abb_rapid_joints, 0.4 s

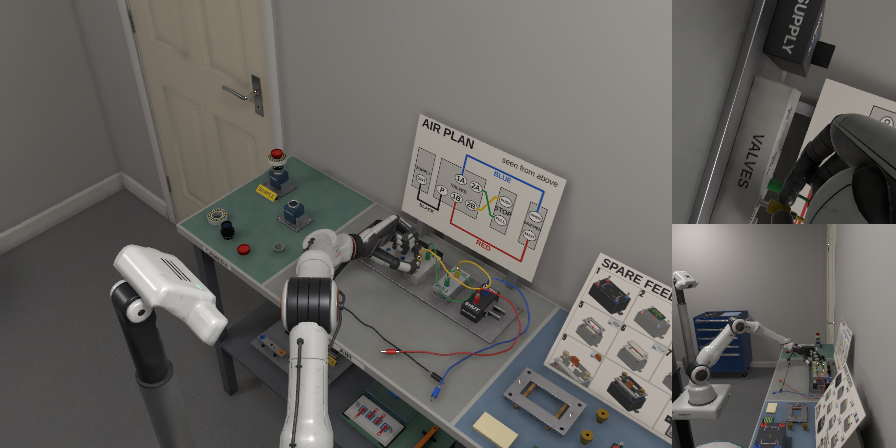R joints -40 42 82 -109 68 26, 768 269 68, 45 -81 -37, 88 48 0, 0, tips 24 51 154, 26 78 157, 10 64 89, -14 61 79, -31 59 72. Torso joints 430. Base. Camera -298 -419 1307, 55 51 -66, 67 -74 -1
MoveAbsJ [-40.2,42.5,82.3,-109.4,67.9,25.8], vmax, fine, tool0;
g_MoveTo 0.0;
Set_thumb [24.1,51.0,154.3];
Set_index [26.2,77.9,156.6];
Set_middle [9.5,63.8,88.9];
Set_ring [-14.2,61.0,79.4];
Set_little [-31.4,59.4,72.0];
Set_torso [430.0];
Set_base [0.0,0.0,0.0];

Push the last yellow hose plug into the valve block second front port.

MoveAbsJ [-40.4,42.6,82.6,-109.6,68.1,26.1], vmax, fine, tool0;
g_MoveTo 0.5;
Set_thumb [25.2,58.0,151.4];
Set_index [28.2,70.9,152.6];
Set_middle [9.5,63.8,88.8];
Set_ring [-14.3,61.4,79.3];
Set_little [-30.9,59.3,71.9];
Set_base [0.0,-0.2,0.0];
